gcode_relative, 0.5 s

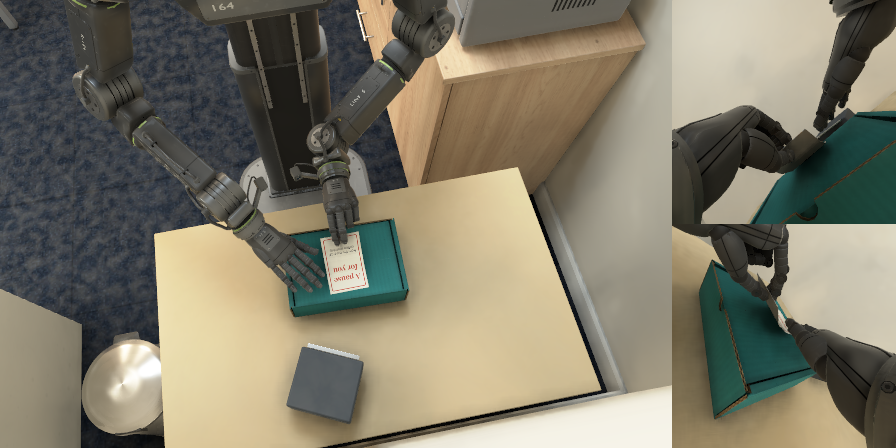R 398 -44 68, 17 15 -97, 73 64 22, 25, tips 47 87 63, 23 120 82, 4 129 86, -14 121 82, -33 101 74. L 387 60 116, 79 3 -61, -61 4 -79, 0, tips 13 -35 103, 20 -44 105, 5 -43 104, -9 -36 47, -19 -36 42. Base. Camera 753 21 1051, -39 4 -92, 17 98 -3

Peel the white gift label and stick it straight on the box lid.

T1 G91 G1 X0.0 Y19.9 Z-5.3 A0.0 B0.1 C-0.2 S24.5
T2 G91 G1 X-3.2 Y0.7 Z-11.4
